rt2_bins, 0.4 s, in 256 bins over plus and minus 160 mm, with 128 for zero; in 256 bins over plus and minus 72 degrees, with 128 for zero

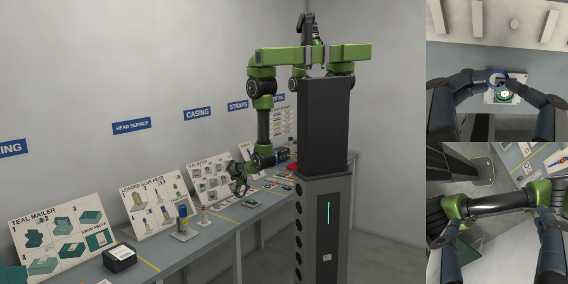R 276 -197 1652, 0 0 -100, 100 0 0, 126, tips 0 -75 146, 12 74 147, -12 74 147. L 431 228 850, 2 -3 -100, 51 -86 3, 24, tips 0 21 129, 12 -20 130, -12 -20 130. Base. Camera -1396 833 1673, 95 -22 -23, -24 -97 -6

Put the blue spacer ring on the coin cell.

0 128 128 128 128 128 128 0 128 128 128 128 128 128 128 128 128 109 101 117 128 128 128 236 128 128 128 128 128 128 128 128 128 128 128 128
